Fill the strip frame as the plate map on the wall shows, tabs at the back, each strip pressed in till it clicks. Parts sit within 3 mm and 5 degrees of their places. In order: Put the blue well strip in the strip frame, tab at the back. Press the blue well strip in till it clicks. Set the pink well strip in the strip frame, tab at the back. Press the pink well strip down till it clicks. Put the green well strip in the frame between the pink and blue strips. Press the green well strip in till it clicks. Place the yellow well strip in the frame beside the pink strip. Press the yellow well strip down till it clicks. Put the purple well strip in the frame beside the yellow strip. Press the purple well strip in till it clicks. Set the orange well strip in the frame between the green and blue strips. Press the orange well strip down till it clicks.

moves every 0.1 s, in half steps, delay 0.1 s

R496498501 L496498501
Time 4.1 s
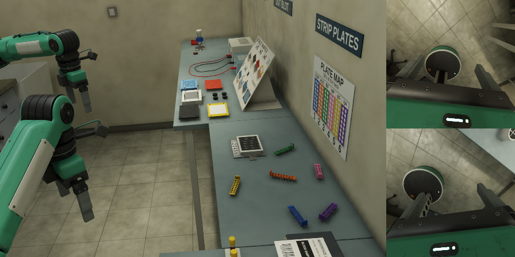C527 R427613395500600499566500425110e404598315 L395604517500600500567500425110e312561559

B502501498
B506503491
B511505483
R499498502 L499500502 B517508474
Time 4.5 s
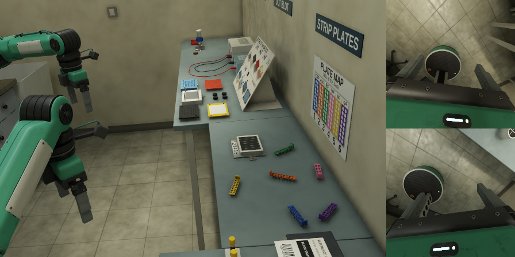C527 R426613394500600499565500424110e403598315 L397603516500600500565500424110e314561560

B522511466
B527513459
B532515452
B537516445
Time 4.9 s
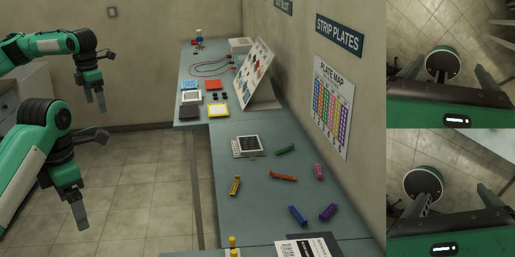C527 R427613389500600499556500417110e396598313 L412604514500600500556500417110e332561566

B541518438
B544519433
B547520429
B550521426
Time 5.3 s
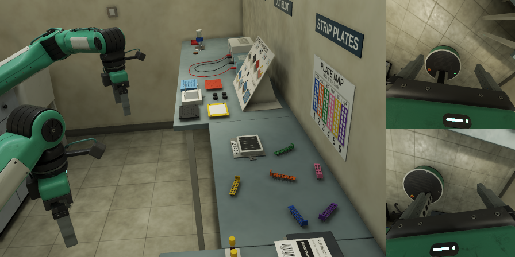C527 R427613380499600499538500408110e382598311 L436604505500600500539500408110e366561572

B552522423
B553523421
B554523420
B554523420
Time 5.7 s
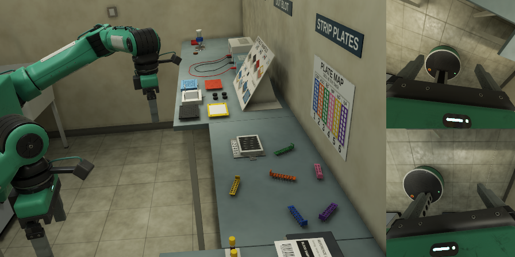C527 R424613369499600500515500401110e364598313 L463604488500600500515500401110e411561570

B552522421
B551521423
B549521426
B548520429
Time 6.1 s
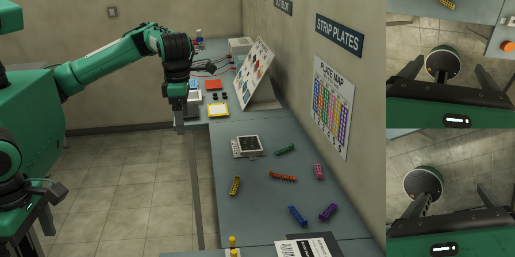C527 R418613359499600500491500400110e346599320 L485604465500600500491500400110e454561557

B544519434
B540518440
B536517445
B532514452
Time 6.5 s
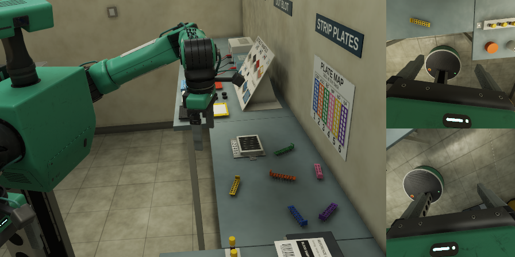C527 R412613352499600500471500404110e333599328 L499604443499600500472500404110e487561538

B527512460
B521510468
B516508475
B511505484
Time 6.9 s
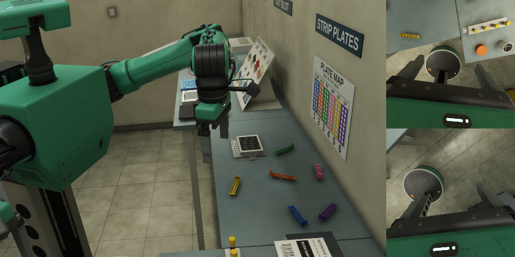C527 R407613348499600500459500409110e325599336 L505604427499600500460500408110e508561521

B505502492
hold
hold
hold
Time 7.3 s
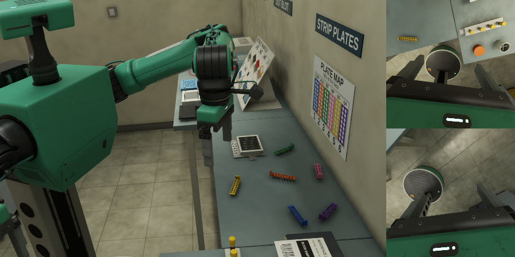C527 R406613348499600500458500409110e324599336 L505604426500600500459500409110e510561519

hold
hold
E510503
E534509
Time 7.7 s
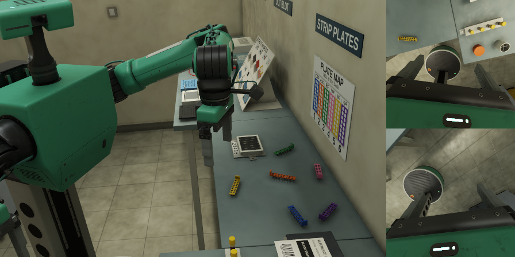C527 R406613348499600500458500409110e324598336 L505604426499600500459500409110e510561519

E567517
E599525
E623531
E637535
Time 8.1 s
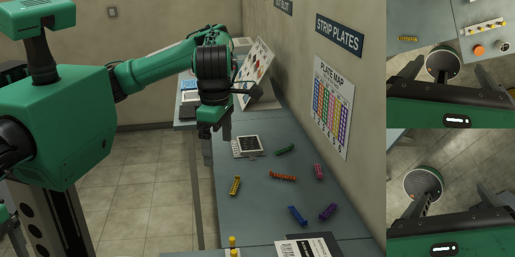C527 R406613348499600500458500409110e324598336 L505604426500600500459500409110e510561519

E637535
E625532
E600525
E566517
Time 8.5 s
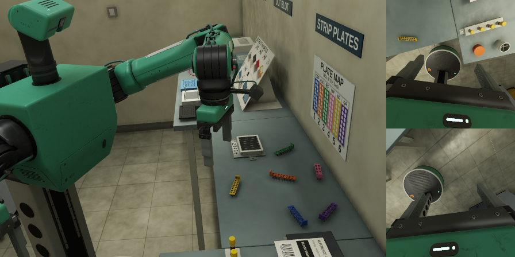C527 R406613348499600500458500409110e324598336 L505604426500600500459500409110e510561519

hold
hold
hold
hold
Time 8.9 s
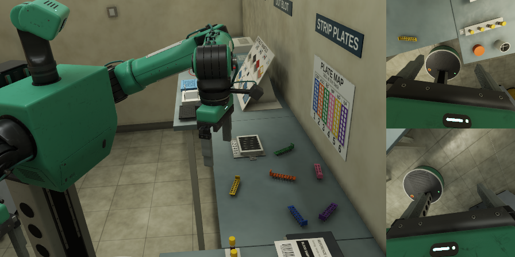C527 R406613348499600500458500409110e324598336 L505604426500600500459500409110e510561519

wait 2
L501498504500502500500
L518498510500510500500
L540502514500520500460
L563510520500532500460
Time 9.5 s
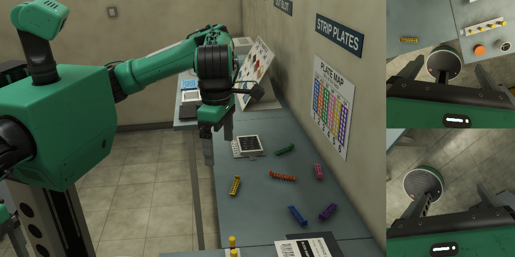C527 R406613348499600500458500409110e324598336 L507604426500600500455500410110e511561520

L579516525500540500460
L588528527500544500460
L590538528500546500469e510528512
L584550527500546500500e511534508
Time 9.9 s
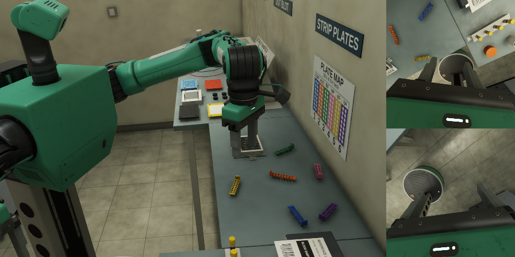C527 R406613348499600500458500409110e324598336 L524608431499600500432500427047e513567523

L579556523498542498500e511540506
L573568522498538498500e510542502
L567574521500534498500
L557580519500530500500
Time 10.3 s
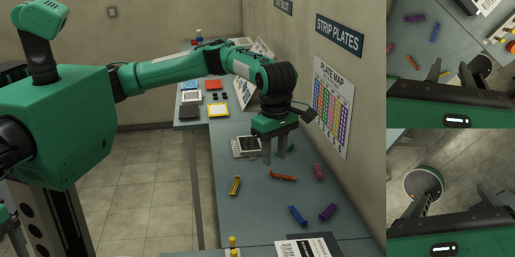C527 R406613348499600500458500409110e324599336 L544623436500600500411500455038e516578525

L548588517500526500500
L538594513500522498500
L530594512500516498500e502544492
L519584508498510500500
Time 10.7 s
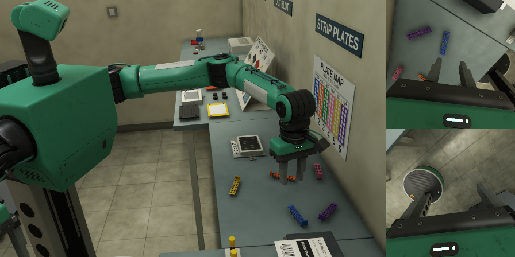C527 R406613348499600500458500409110e324599336 L554644439500600501404500473038e517589525

L509568506498506500500
L503550505
L499532504
L500514502
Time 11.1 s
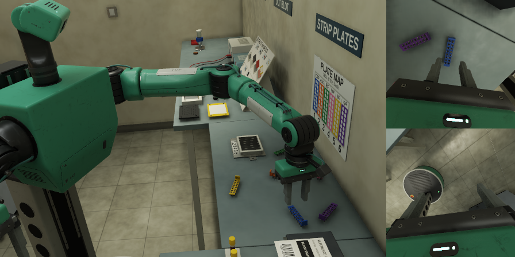C527 R406613348499600500458500409110e324599336 L557657439500600500403500477038e517594525

L500504502
hold
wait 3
L497496504
hold
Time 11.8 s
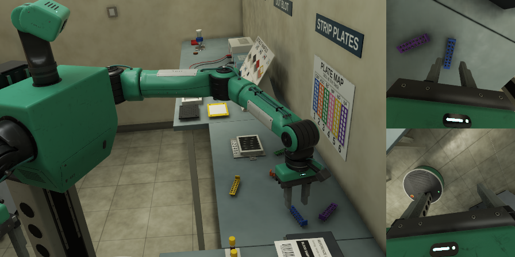C527 R406613348499600500458500409110e324599336 L557659439500600500403500477038e517596525

L497496504
hold
hold
L499498504
L502508502500502500500
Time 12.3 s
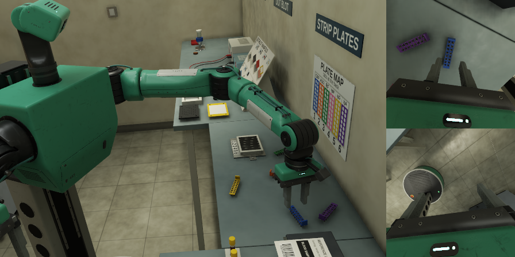C527 R406613348499600500458500409110e324599336 L557659440500600500403500477038e517596525

L504524501
L504536501
L504538501
L502532502
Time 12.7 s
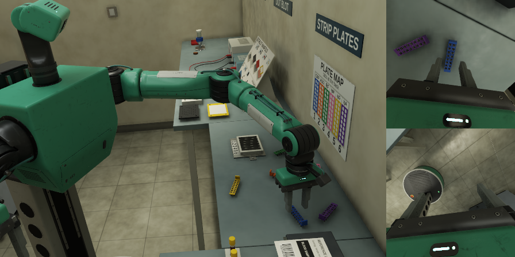C527 R406613348499600500458500409110e324599336 L558665439500600500403500477038e517600523

L500520502500502498500
L499510504e497502495
L497504504e500498492
hold
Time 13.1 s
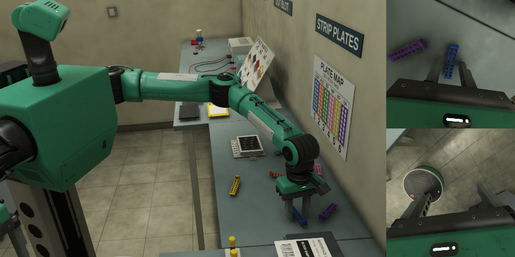C527 R406613348499600500458500409110e324598336 L558669439500600500402500478038e517601523

hold
L500496502498500500474
hold
hold
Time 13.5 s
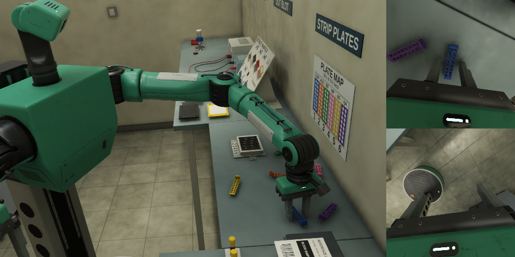C527 R406613348499600500458500409110e324599336 L558669439500600500402500478030e517600523

hold
hold
hold
L498478508500498500500
L497454516500496500500
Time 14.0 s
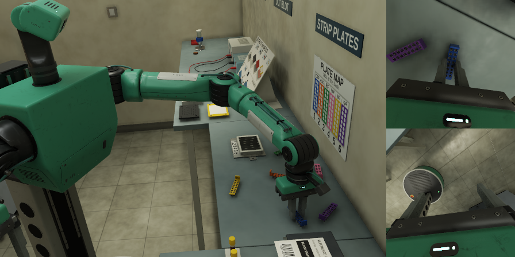C527 R406613348499600500458500409110e324599336 L558669439500600500402500478017e517601523

L493438537500488500500
L490436563500478500500
L485454589500472502500e505472589
L482476604500466502500e501478602
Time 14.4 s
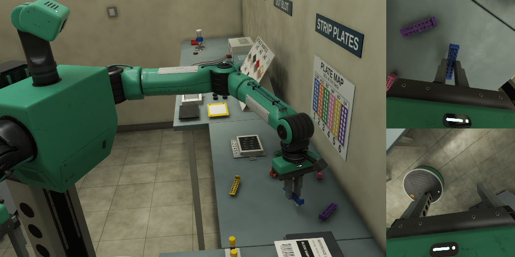C527 R406613348499600500458500409110e324599336 L556656449501600500406501466017e518595533

L481490610500464500500
L481496610500464500500
L481500610500464502500
L480500612502462502500
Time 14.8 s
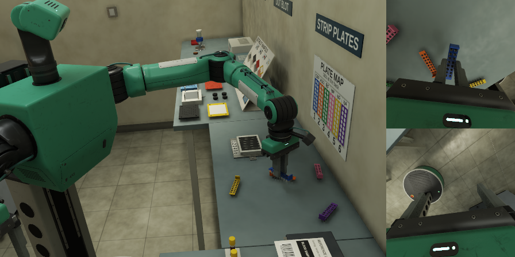C527 R406613348499600500458500409110e324599336 L552655476501600500421500439017e516592563

L480498612502462500500e472494594
L480498612500464500500e466492593
L480498612500464502500
L481498610500462502500
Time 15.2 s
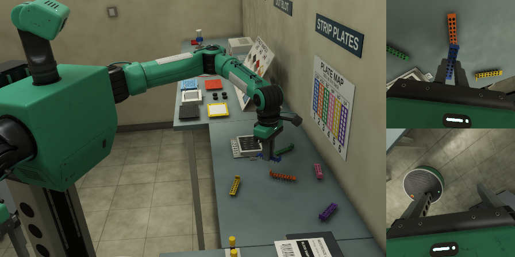C527 R406613348499600500458500409110e324599336 L548655498500600500438500421017e510591580

L481498610500464500500
L481500610500464500500
L481500610500464500500
L481498610502464500500
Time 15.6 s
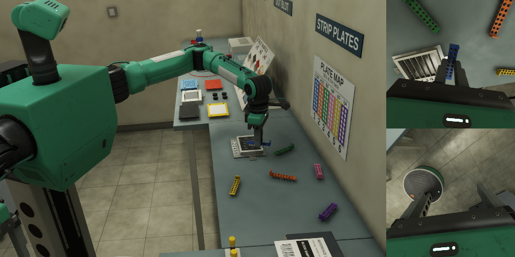C527 R406613348499600500458500409110e324598336 L544655526500600500466500406017e495593606

L481500610502462500500
L481504606500464500500
L483512590500470500500
L486520571502476500500
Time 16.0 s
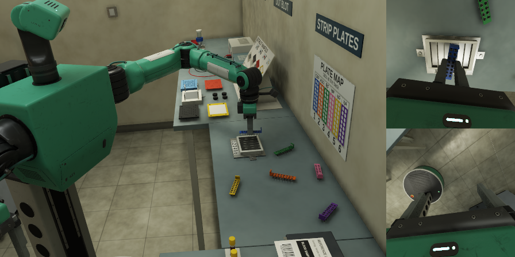C527 R406613348499600500458500409110e324598336 L541656546500600500490500400017e483594617

L491526545502486500500
L495524524500494500500
L498514510500496500500
hold
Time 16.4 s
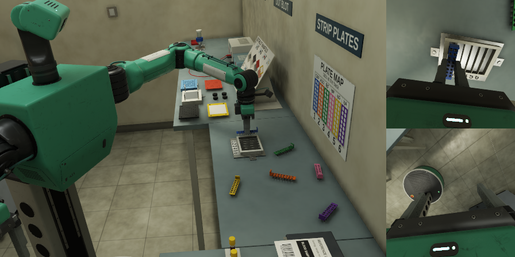C527 R406613348499600500458500409110e324598336 L539661555500600500500500400017e476595623

L498498500
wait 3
L498500500
hold
L498498500
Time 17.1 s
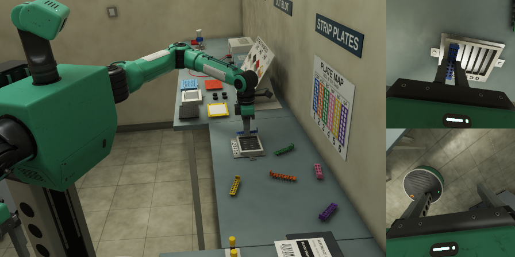C527 R406613348499600500458500409110e324598336 L539662555500600500501500400017e476595623

hold
L498498500
hold
L500504500
L502514500498500498500
L502518500
L500514502
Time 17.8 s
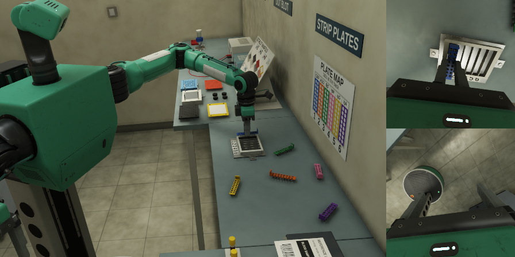C527 R406613348499600500458500409110e324598336 L540663555500600500501500400017e476595623

L498510502
L498508500
L498506500
hold
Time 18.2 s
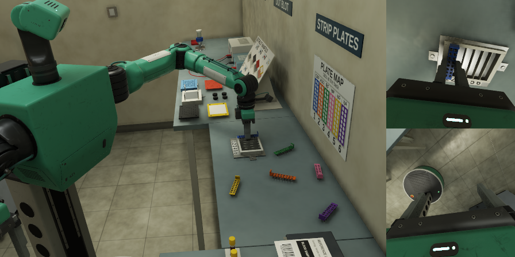C527 R406613348499600500458500409110e324598336 L540666555501600500501500400017e476596622

hold
hold
L500492500500500500510
L500488500500500500512
L498490502
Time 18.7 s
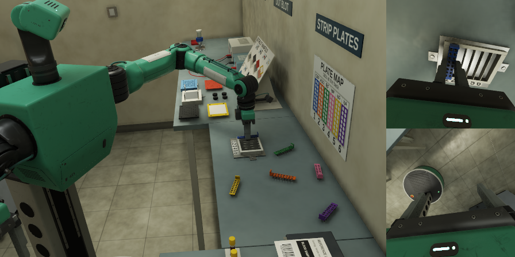C527 R406613348499600500458500409110e324598336 L540666555501600500501500400018e476596622

L498496502
hold
L498498500500500500472
hold
